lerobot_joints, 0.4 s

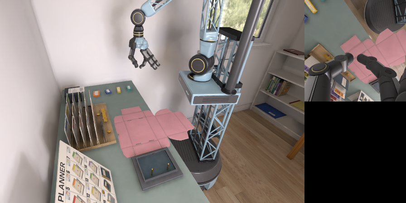R joints 41 -3 40 128 3 54 -157, 481 4 325, 0 0 -100, -91 42 0, 7, tips 0 -16 176, 30 123 159, 0 14 178, -30 123 159. Torso joints 498. Base. Camera 500 1031 717, -9 -83 -55, -100 9 3
{"j1.pos": 41.0, "j2.pos": -3.0, "j3.pos": 40.3, "j4.pos": 128.3, "j5.pos": 2.5, "j6.pos": 54.1, "j7.pos": -157.4, "grip.pos": 4, "thumb_x.pos": 0.0, "thumb_y.pos": -16.2, "thumb_z.pos": 175.8, "index_x.pos": 30.3, "index_y.pos": 122.7, "index_z.pos": 158.8, "middle_x.pos": 0.0, "middle_y.pos": 14.0, "middle_z.pos": 178.2, "ring_x.pos": -30.3, "ring_y.pos": 122.7, "ring_z.pos": 158.8, "t1.pos": 497.9, "forward.pos": 0.0, "left.pos": 0.0, "turn_left.pos": 0.0}

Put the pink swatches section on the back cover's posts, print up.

{"j1.pos": 41.0, "j2.pos": -3.1, "j3.pos": 40.2, "j4.pos": 128.3, "j5.pos": 2.7, "j6.pos": 54.1, "j7.pos": -157.6, "grip.pos": 5, "thumb_x.pos": 0.0, "thumb_y.pos": -16.0, "thumb_z.pos": 176.3, "index_x.pos": 30.3, "index_y.pos": 126.0, "index_z.pos": 155.6, "middle_x.pos": 0.0, "middle_y.pos": 14.3, "middle_z.pos": 178.3, "ring_x.pos": -30.3, "ring_y.pos": 126.0, "ring_z.pos": 155.6, "t1.pos": 497.9, "forward.pos": 16.0, "left.pos": 1.2, "turn_left.pos": 8.9}
